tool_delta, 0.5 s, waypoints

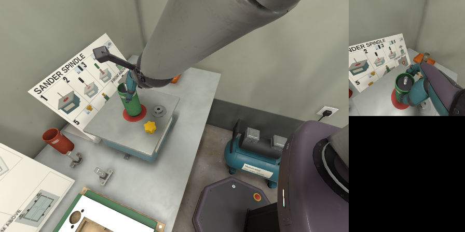R -152 358 373, -48 88 0, -4 -3 100, 48, tips 14 14 125, 24 77 125, 6 77 125, -10 43 56, -22 42 50. Base. Camera 617, -1 80 60, 100 1 0

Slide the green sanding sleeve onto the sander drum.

R493499512500500500485t502511499i500495500m500495499r500499501l500500500 B500500500
